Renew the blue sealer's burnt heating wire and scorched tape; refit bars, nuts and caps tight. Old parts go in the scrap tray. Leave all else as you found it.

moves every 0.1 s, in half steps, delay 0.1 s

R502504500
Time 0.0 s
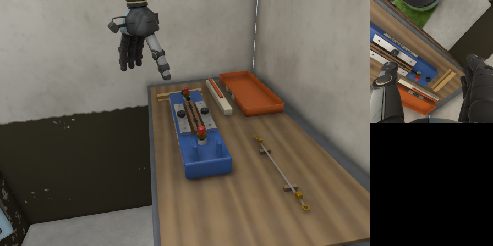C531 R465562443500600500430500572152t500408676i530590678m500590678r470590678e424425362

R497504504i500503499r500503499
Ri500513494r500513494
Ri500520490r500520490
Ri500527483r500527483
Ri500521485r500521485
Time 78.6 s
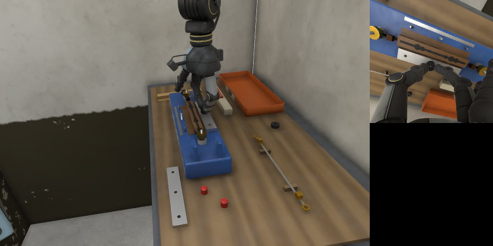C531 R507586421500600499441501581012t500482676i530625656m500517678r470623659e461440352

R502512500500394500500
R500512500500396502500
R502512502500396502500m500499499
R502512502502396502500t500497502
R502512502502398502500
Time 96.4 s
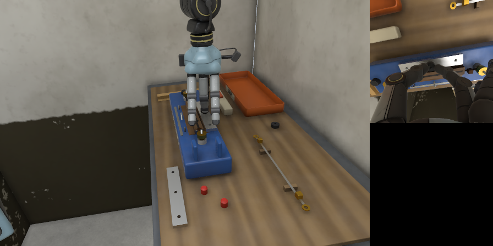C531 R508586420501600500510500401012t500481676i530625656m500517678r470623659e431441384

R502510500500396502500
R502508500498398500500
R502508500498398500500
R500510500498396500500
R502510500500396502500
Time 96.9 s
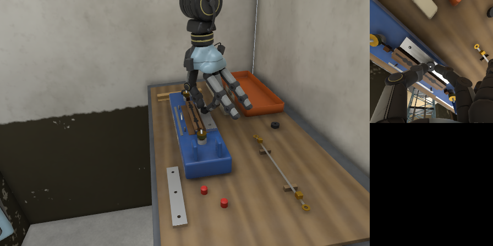C531 R508586420501600500586500449013t500481676i530625656m500517678r470623659e439439375

R502510500498396502500
R502510500498396500500
R502510500500396500500t500501500
R502510500500398500500
R504510501500398500500
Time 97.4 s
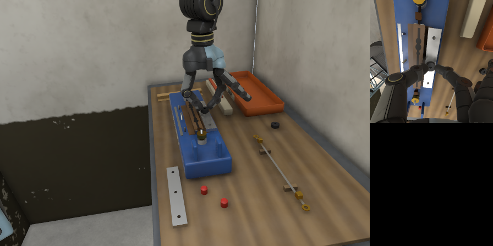C531 R508586421500600501592500539012t500481676i530625656m500517678r470623659e447438366

R502510502498396500500
R502510502500396500500
R502510502500396500500
R502510500500396498500t500501501
R502510502500396498500m500499501
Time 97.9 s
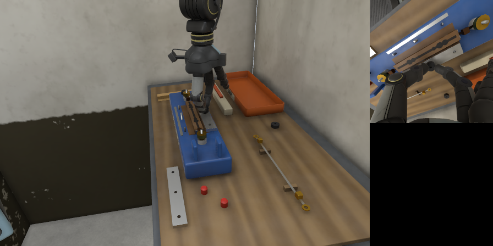C531 R507586421500600500523500597012t500481676i530625656m500517678r470623659e455439358

R502508502500398500500
R502510502500398500500
R502510502500396500500
R502510502502396500500m500499499
R502510502502396502500m500498499
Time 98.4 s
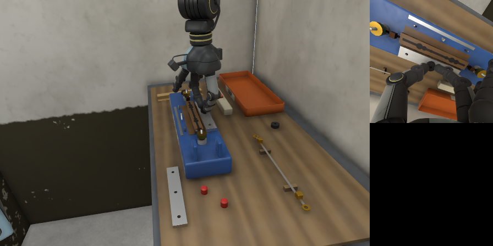C531 R507585420500600500436500577012t500482676i530625656m500517679r470623659e463440349

R500510502500396500500
R499510504500396500500
R499510504500396500500t500499500
R502512502500396502500
R502510502500398502500
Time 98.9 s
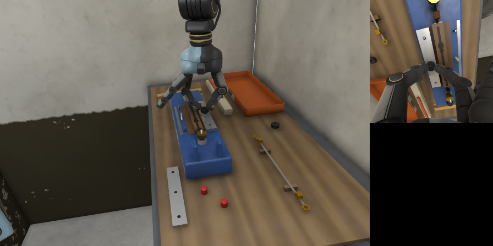C531 R507585420501600499400500494012t500481676i530625656m500517678r470623659e471444341

R500510502502400502500m500498499
R500508502502406500500
R500500502500440500500
R499494504
R499494504m500499500
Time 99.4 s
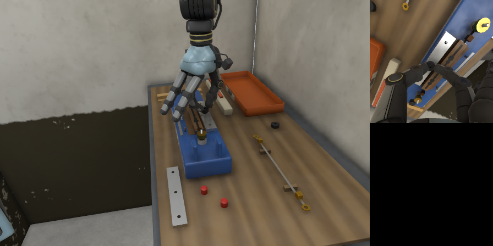C531 R507584420500600500423500437011t500481676i530625656m500515678r470623659e477448334

Rt500501500m500501501
hold
R504502503500498500500m500501500
hold
R502504502
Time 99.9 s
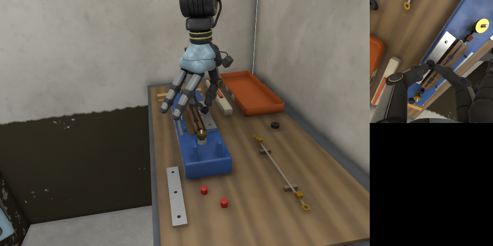C531 R507584420500600500423500436011t500481676i530625656m500516678r470623659e477448333

hold
hold
R502502502500540500500
R499504504500582500500
R499502506500598500500
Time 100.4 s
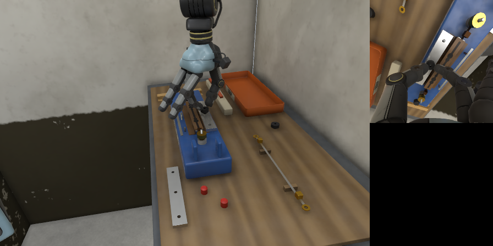C531 R507584420500600500408500461012t500481676i530625656m500516678r470623659e474446336

R501502504500598500500
R504502503500600500500
R501504504500600500500
R501504504500598500500
R504502503500598500500
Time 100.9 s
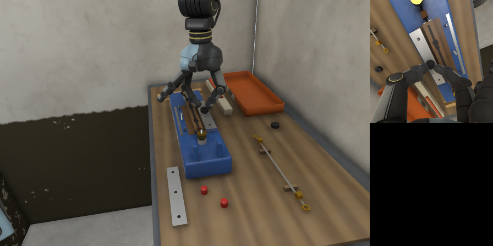C531 R507584421500600500413500549012t500481676i530625656m500516678r470623659e465441346

R504502503500598502500
R503504505500598500500
R504504503500598500500
R502502502500598500500
R502504500500598500500
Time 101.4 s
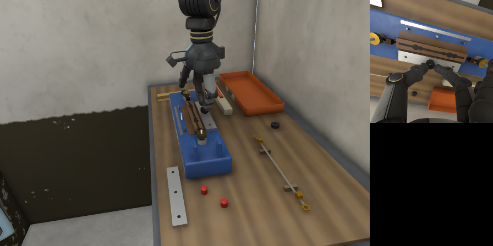C531 R507584421500600500486500599012t500481676i530625656m500516678r470623659e457438354

R504504501500598500500e467486517
R504504501500598500500
R504502501500598500500
R502502502500598500500
R502502502500598500500
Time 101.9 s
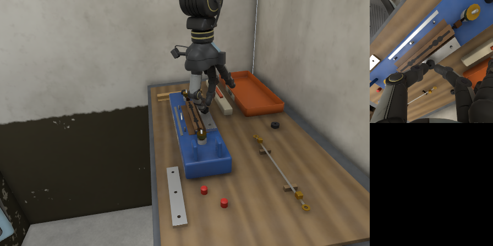C531 R508584421500600500570500571012t500481676i530625656m500516678r470623659e450437362

R502504500500598500500
R502504500500598500500
R502504500500598500500
R502504498500598500500
R502504498500598500500
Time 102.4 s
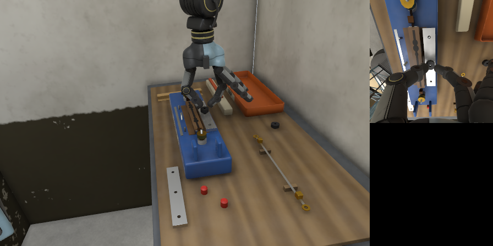C531 R508584420500600501599500488012t500481676i530625656m500516678r470623659e442437370

R500504500500598500500
R500504500500598500500
R500504500500598500500
R500502500500598500500
R500502502498598500500
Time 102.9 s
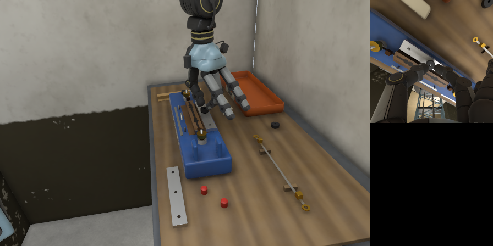C531 R508584420500600501551501414012t500481676i530625656m500516678r470623659e435439378

R500504502498598500500
R500504502500598500500
R500504502500598500500
R500504502500594500500
R499512504500564500500
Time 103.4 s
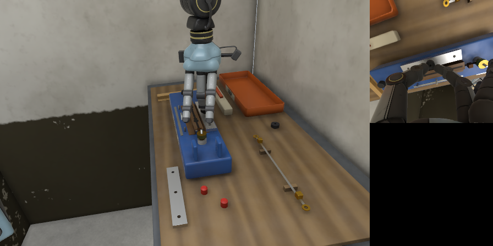C531 R507584420500600500464500407012t500481676i530625656m500516678r470623659e426442388

R502520500
R504518501500472500500
R504510501498428500500
R504510501498404500500t500499500
R502510500498398502500
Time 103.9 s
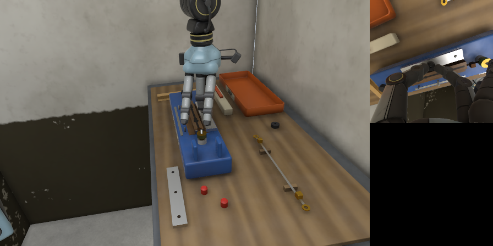C531 R507585420501600500493500400011t500482675i530625656m500517678r470623659e430442385

R502510500500398502500
R502510502500398500500t500499501
R502510502498398500500
R500510502498398500500t500499501
R502510500498398502500t500498501
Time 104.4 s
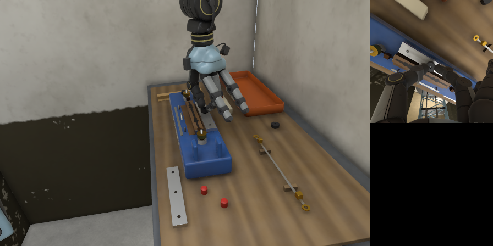C531 R508585420501600500575500434012t500482675i530625656m500517678r470623659e438439376

R502510500498398502500
R502510500498398500500
R502510500500398500500
R502510500500396500500t500499502
R502510502500396500500
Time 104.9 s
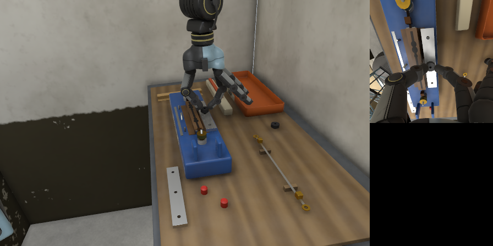C531 R508585421500600501598500520012t500481675i530625656m500517678r470623659e446438368

R502510502498394500500
R502512500498394500500
R502512500500394500500
R502512502500394500500
R502512502500394500500t500498501
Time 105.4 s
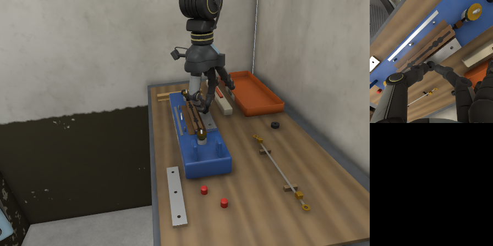C531 R507585421500600500540500592012t500482676i530625656m500517678r470623659e454438359

R502512502500394500500e530498454
R502512502502396500500
R502512502502398500500
R500512502502398500500
R500512502500398500500
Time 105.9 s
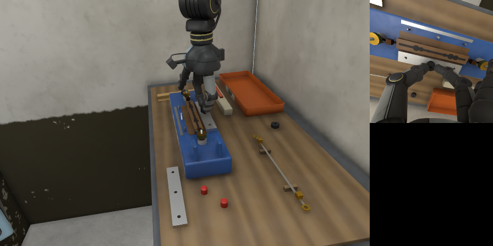C531 R507585421500600500450500587012t500481676i530625656m500517678r470623659e462440350

R502512502500398500500t500498501
R502512502502398500500
R500512502502398500500
R500512502500398500500
R500512502500398502500
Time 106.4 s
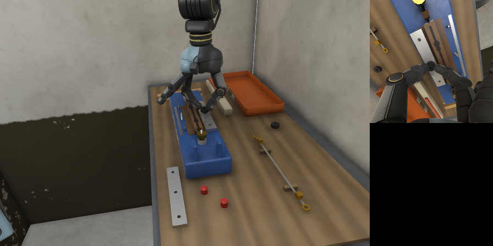C531 R507585420501600499401501513012t500481676i530625656m500517678r470623659e470444341

R502512502500398502500
R502512502500398502500t500498501
R500512502500406502500
R500512502502440502500
R502512502502476502500
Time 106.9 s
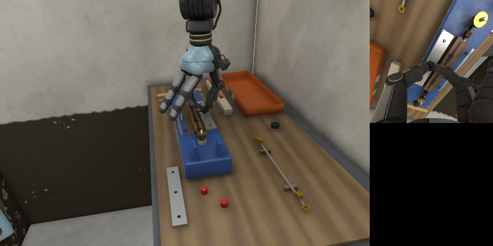C531 R507585420500600500422500438013t500480676i530625656m500517678r470623659e478449333

Rm500499501
hold
hold
R502498502t500498500m500501500
R502490502498506500500t500494500m500505499
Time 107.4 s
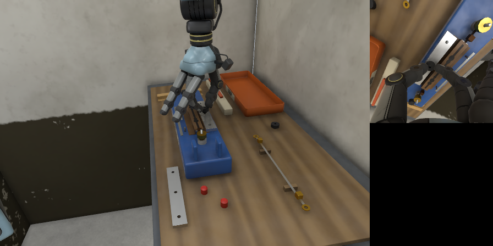C531 R507585420500600500423500437014t500480676i530625656m500517679r470623659e478449333

R504492503500538500500t500490500m500509499
R503496505500574500500m500509500
R501502504500592500500t500495499m500506500
R501502504500596500500
R502502502500598502500
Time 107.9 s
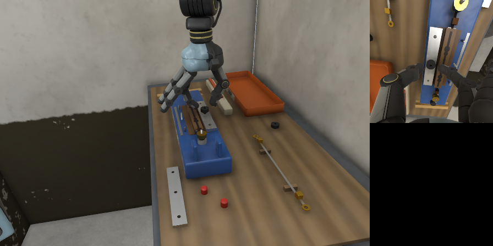C531 R507583420500600500400500495033t500470676i530625656m500527678r470623659e471444339

R504502503500598502500
R502504502500598500500
R502504502500600500500e460476522
R502502502500600500500
R502504502498600500500
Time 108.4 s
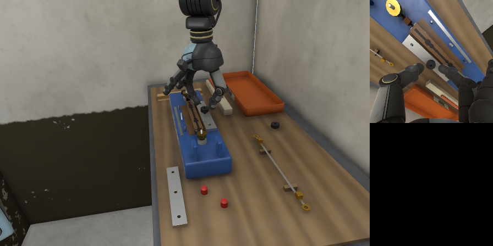C531 R507583420500600501436500577033t500470675i530625656m500527678r470623658e463440347

R502504502498600500500
R501502504500600500500
R502504502500600500500
R502504500500600500500
R502504502500600500500
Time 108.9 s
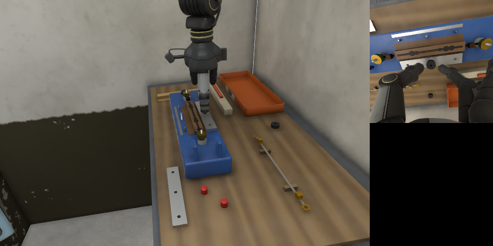C531 R507583421500600500523500597033t500470675i530625656m500527678r470623658e455438356

R502502500500600500500
R502502500500598500500
R502504502500598500500
R502504502500600500500
R502510502500574500500
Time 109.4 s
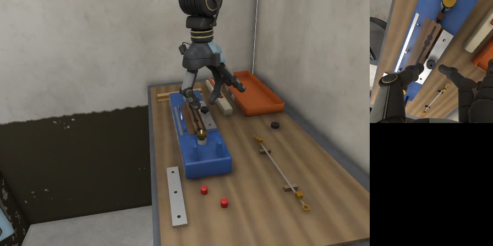C531 R507583420500600500592500540033t500470675i530625656m500527678r470623658e447437364

R502516500500534500500
R502522500
R502522500
R500516502
R502510502
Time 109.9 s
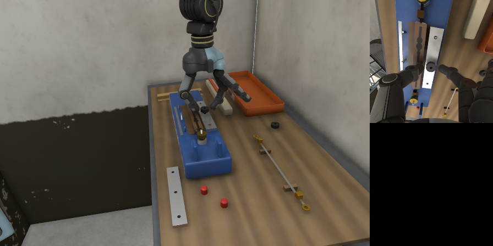C531 R507587420500600500597500525033t500470675i530625656m500527678r470623658e447438367

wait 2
Rr500502498
Rt500503500m500496500
Rt500504500m500495500
Rm500495500r500502498
Rt500504500m500495500
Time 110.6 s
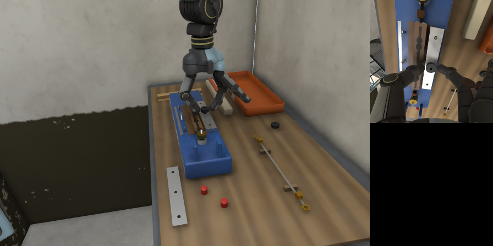C531 R507587420500600500597500526026t500473675i530625656m500523678r470622659e447439367

Rt500504500m500495500
Rm500495500
Rt500501500i500499501m500496499
Rt500505498i500494505m500490496r500499500
Rt500510496i500493506m500484493r500496504
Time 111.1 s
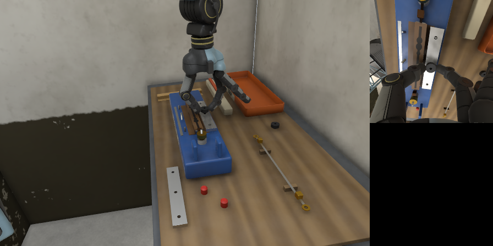C531 R507587420500600500597500526021t500475676i530623658m500519678r470621661e447439367

Rt500511496i500492506m500484493r500493506
R502502502500474500500i500492506m500483494r500493505
R502502502500434500500i500492506r500493505
R502504502500406500500i500492505r500493504
R500504502500398500500i500492505r500493504
